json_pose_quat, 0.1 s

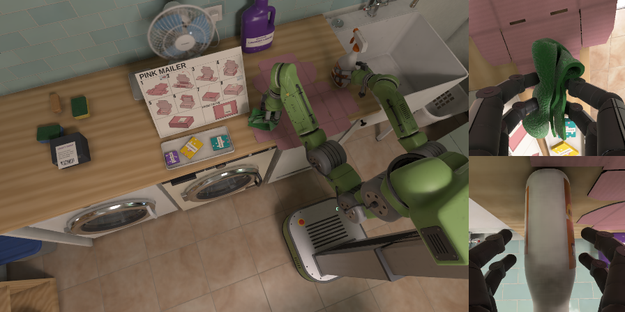R 675 -144 982, 82 0 -57, 0 100 0, 84, tips 18 -50 147, 18 50 147, -18 51 147, -18 -50 147. L 558 299 1018, 3 7 -100, -97 22 -1, 20, tips 18 21 146, 18 -16 146, -18 -17 146, -18 19 146. Base. Camera 61 643 2021, 34 -14 -93, -33 -94 2
{"right": {"position": [0.675, -0.144, 0.982], "rotation": [0.462, -0.001, 0.887, 0.002], "gripper": 0.084, "thumb": [0.018, -0.050, 0.147], "index": [0.018, 0.050, 0.147], "middle": [-0.018, 0.051, 0.147], "ring": [-0.018, -0.050, 0.147]}, "left": {"position": [0.558, 0.299, 1.018], "rotation": [0.033, -0.623, 0.781, 0.020], "gripper": 0.020, "thumb": [0.018, 0.021, 0.146], "index": [0.018, -0.016, 0.146], "middle": [-0.018, -0.017, 0.146], "ring": [-0.018, 0.019, 0.146]}, "base": [0.000, 0.000, 0.000]}

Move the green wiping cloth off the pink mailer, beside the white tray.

{"right": {"position": [0.650, -0.143, 0.998], "gripper": 0.095, "thumb": [0.018, -0.056, 0.147], "index": [0.018, 0.056, 0.147], "middle": [-0.018, 0.056, 0.147], "ring": [-0.018, -0.055, 0.147]}, "left": {"position": [0.550, 0.337, 1.018], "rotation": [0.042, -0.609, 0.792, 0.031], "gripper": 0.019, "thumb": [0.018, 0.019, 0.146], "index": [0.018, -0.015, 0.145], "middle": [-0.018, -0.014, 0.145], "ring": [-0.018, 0.016, 0.145]}}
